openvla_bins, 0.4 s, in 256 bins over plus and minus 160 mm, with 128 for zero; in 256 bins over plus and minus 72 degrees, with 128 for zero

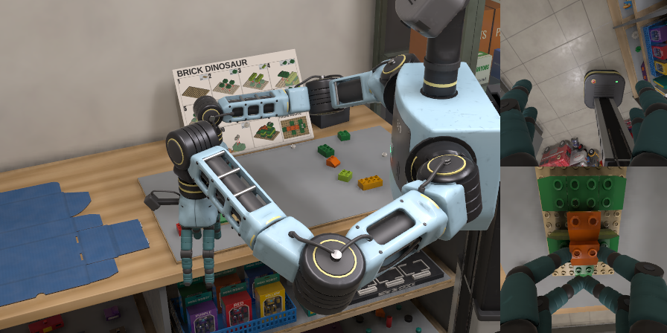R -91 52 1782, 7 86 50, 95 -21 22, 24, tips 18 -19 130, 19 21 131, -19 4 126, -19 -5 126. L -84 157 1183, 4 87 49, 6 -49 87, 112, tips 19 66 131, 19 -66 131, -19 -66 131, -19 66 131. Base. Camera 1012, -4 -87 -49

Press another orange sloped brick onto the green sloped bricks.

128 130 129 128 128 128 22 129 129 126 127 129 129 128 128 128 128 128 128 128 128 128 128 128 128 255 128 128 128 128 128 128 128 128 128 128 128 128 128 128 128
